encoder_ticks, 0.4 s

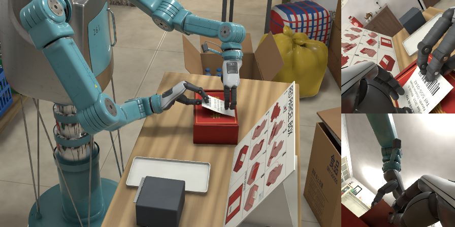R joints 43 24 -99 91 -76 -84 117, 483 -48 112, 93 14 -34, 34 5 94, 0, tips 15 40 124, 21 51 125, 4 51 125. L joints 59 -1 -43 56 57 -72 -43, 557 -35 103, -1 2 -100, -24 97 2, 25, tips 15 -27 124, 21 -67 125, 4 -67 125. Torso joints 328. Base. Camera 660 -1488 1020, -16 82 -55, 98 20 0
2535,2320,918,3086,1185,1088,3380,0,15,40,124,21,51,125,4,51,125,2721,2037,1560,2685,2692,1234,1562,25,15,-27,124,21,-67,125,4,-67,125,328,0,0,2048

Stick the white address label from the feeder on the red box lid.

2536,2319,918,3085,1185,1089,3381,0,15,48,121,20,45,123,4,46,123,2707,2029,1558,2653,2691,1265,1534,26,15,-27,124,21,-67,125,4,-68,125,328,0,0,2048
